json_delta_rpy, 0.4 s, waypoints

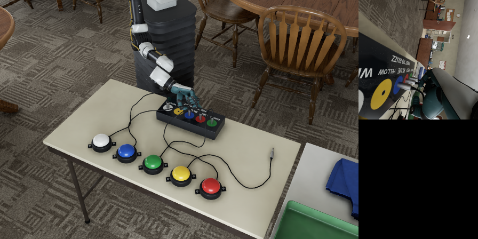R 656 -238 108, 82 -18 -54, 24 97 5, 13, tips 18 27 108, 18 67 108, 7 44 73, -10 40 65, -21 39 59. Base. Camera 1785 -992 1315, -62 38 -68, 52 85 0

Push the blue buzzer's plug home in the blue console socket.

{"arm": {"position": {"x": 28.3, "y": -22.2, "z": 58.3}, "rotation": {"roll": 10.5, "pitch": 8.5, "yaw": 3.0}, "grip": 0.20, "thumb": {"thumb_x": -1.0, "thumb_y": -4.7, "thumb_z": -1.7}, "index": {"index_x": -0.4, "index_y": 3.0, "index_z": 0.0}, "middle": {"middle_x": 0.0, "middle_y": 0.0, "middle_z": 0.3}, "ring": {"ring_x": -0.3, "ring_y": 0.7, "ring_z": 0.4}, "little": {"little_x": 0.0, "little_y": -0.5, "little_z": 1.0}}, "base": {"forward": -0.1, "left": 0.0, "turn_left": 0.0}}
